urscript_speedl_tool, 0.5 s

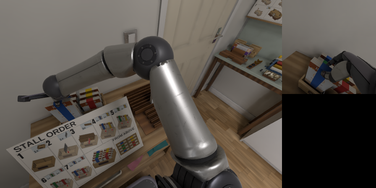R -360 399 303, -37 92 -15, -37 0 93, 7, tips 13 25 104, 13 52 105, 6 37 53, -8 35 47. Base. Head -29 49. Camera 649, 0 75 66, 100 0 0

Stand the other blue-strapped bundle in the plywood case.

speedl(in_tool([-0.027, -0.004, 0.087, 0.00, 0.00, 0.00]), a=5)
rq_move(255)
set_thumb([0.000, 0.000, 0.000])
set_index([0.000, 0.000, 0.000])
set_middle([0.000, 0.000, 0.000])
set_ring([0.000, 0.000, 0.000])
set_base([0.000, 0.000, 0.000])
set_head([0.00, 0.00])
